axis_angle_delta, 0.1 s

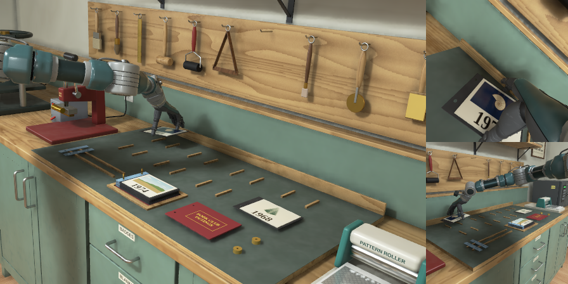R 701 -391 83, 3 3 -100, 94 -33 2, 96, tips 17 -13 123, 24 127 113, 4 114 126, -15 127 113, -28 76 109. Base. Camera -919 -1043 612, 92 25 -31, 29 -96 6

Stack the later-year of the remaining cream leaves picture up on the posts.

position: -1.8 -0.6 0.0; rotation: 0.99 0.14 -0.01 0.5; thumb: 0.0 0.3 0.1; index: 0.0 0.0 0.0; middle: 0.0 -0.2 0.0; ring: 0.0 0.0 0.0; little: 0.0 0.0 0.0
base: 0.0 0.0 0.0
